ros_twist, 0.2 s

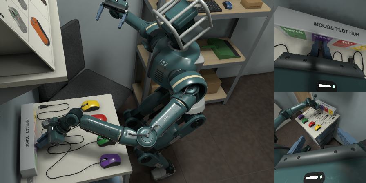R 340 -178 338, 53 63 -57, 79 -61 6, 110. L 725 250 41, 73 -2 -69, -2 -100 0, 15. Base. Camera 607 942 1051, -27 -64 -72, -95 29 10

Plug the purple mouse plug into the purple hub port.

right_twist: {linear: {x: 0.000, y: 0.000, z: 0.000}, angular: {x: 0.00, y: 0.00, z: 0.00}}
right_gripper: {position: 0.110}
left_twist: {linear: {x: 0.003, y: 0.001, z: -0.001}, angular: {x: 0.00, y: -0.02, z: 0.01}}
left_gripper: {position: 0.030}
cmd_vel: {linear: {x: 0.000, y: 0.000}, angular: {z: 0.00}}
